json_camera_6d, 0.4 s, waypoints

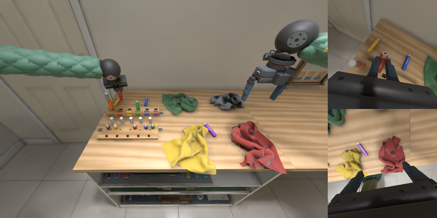R 384 -49 483, 0 77 64, 100 -2 2, 110. L -267 -117 715, -17 26 95, 96 -18 22, 19. Base. Camera 532, 0 -77 -64
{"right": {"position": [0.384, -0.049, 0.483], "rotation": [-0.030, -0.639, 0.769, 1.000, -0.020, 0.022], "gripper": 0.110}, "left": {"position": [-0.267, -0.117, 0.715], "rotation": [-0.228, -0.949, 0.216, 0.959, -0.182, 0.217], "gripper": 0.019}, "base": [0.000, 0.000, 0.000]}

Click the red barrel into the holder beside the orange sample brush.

{"right": {"position": [0.383, -0.049, 0.483], "rotation": [-0.030, -0.639, 0.769, 1.000, -0.021, 0.021], "gripper": 0.110}, "left": {"position": [-0.275, -0.078, 0.696], "rotation": [-0.056, -0.994, -0.089, 0.995, -0.063, 0.074], "gripper": 0.000}, "base": [0.000, 0.000, 0.000]}
